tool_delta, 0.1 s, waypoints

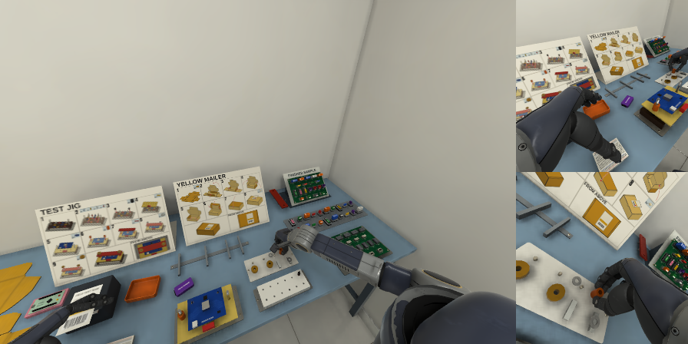R 104 686 463, 0 100 0, -35 0 94, 12, tips 15 32 125, 24 60 125, 7 58 126, -10 40 66, -22 39 60. L -415 567 161, 53 83 19, 6 19 -98, 96, tips 15 12 123, 21 -106 124, 4 -106 125, -13 -107 122, -28 -104 102. Base. Camera 715, 0 53 85, 100 0 0

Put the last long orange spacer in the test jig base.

R499500500500499499488t501504498i500499500m500497498r500500500l501500499 L499500500500499500500 B500500500
